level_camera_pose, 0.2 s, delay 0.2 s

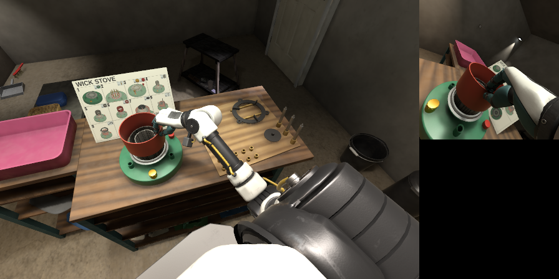R -187 550 466, -47 87 14, -83 -49 28, 0, tips 16 41 124, 23 52 125, 7 53 125, -10 43 56, -21 42 51. Base. Head -39 52. Camera 775, 0 79 62, 100 0 0
R453637367453587514417451528000t500500500i500500500m500500500r500500500l500500500 B500500500 E500500

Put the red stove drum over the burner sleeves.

R453646366453587514417451528000t502538477i494477488m497478485
